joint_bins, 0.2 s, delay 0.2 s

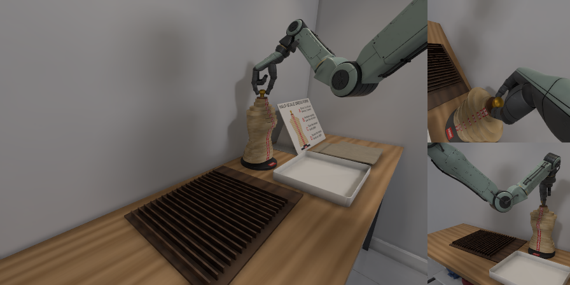R joints 39 42 87 32 -105 -44, 647 -313 353, 0 0 -100, 94 34 0, 12, tips 17 36 149, 22 80 150, 9 53 90, -13 50 80. Torso joints 741. Camera 285 552 416, 57 -76 -31, -81 -59 -2

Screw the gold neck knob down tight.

128 128 128 128 128 128 44 125 126 127 131 130 127 128 128 128 128 128 128 128
